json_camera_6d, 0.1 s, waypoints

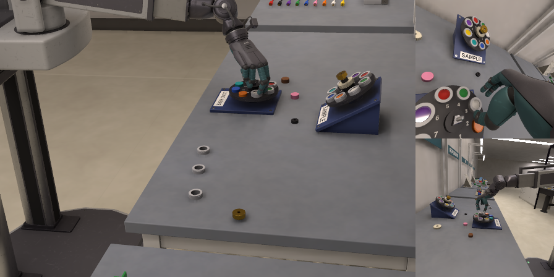R 136 -145 1941, 6 89 45, 56 34 -76, 41, tips 15 18 122, 24 75 123, 6 74 123, -8 30 72, -18 30 63. Base. Camera 831, -7 -89 -45
{"arm": {"position": [0.136, -0.145, 1.941], "rotation": [0.829, -0.297, 0.474, 0.556, 0.339, -0.759], "gripper": 0.041, "thumb": [0.015, 0.018, 0.122], "index": [0.024, 0.075, 0.123], "middle": [0.006, 0.074, 0.123], "ring": [-0.008, 0.030, 0.072], "little": [-0.018, 0.030, 0.063]}, "base": [0.000, 0.000, 0.000]}

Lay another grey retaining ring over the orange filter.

{"arm": {"position": [0.120, -0.139, 1.898], "rotation": [0.861, -0.275, 0.427, 0.504, 0.356, -0.787], "gripper": 0.039, "thumb": [0.015, 0.021, 0.122], "index": [0.024, 0.074, 0.123], "middle": [0.006, 0.074, 0.123], "ring": [-0.008, 0.031, 0.074], "little": [-0.018, 0.031, 0.065]}, "base": [0.000, 0.000, 0.000]}
